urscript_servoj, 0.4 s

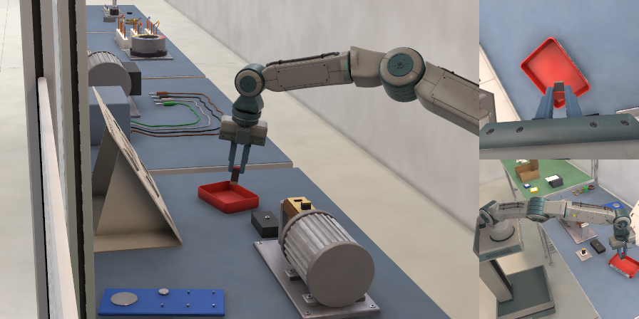R joints 48 68 41 44 -40 69 -105, 666 -419 948, 13 -8 -99, -99 8 -14, 17. Torso joints 551. Base. Camera 809 1425 1570, -8 -95 -31, -100 7 3
servoj([0.8445, 1.1889, 0.7091, 0.7667, -0.6999, 1.1963, -1.8410])
rq_move(216)
set_torso([0.551])
set_base([0.000, 0.000, 0.0000])

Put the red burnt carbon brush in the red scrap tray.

servoj([0.8381, 1.2364, 0.6858, 0.7898, -0.7096, 1.1266, -1.8244])
rq_move(255)
set_base([0.000, 0.000, 0.0003])
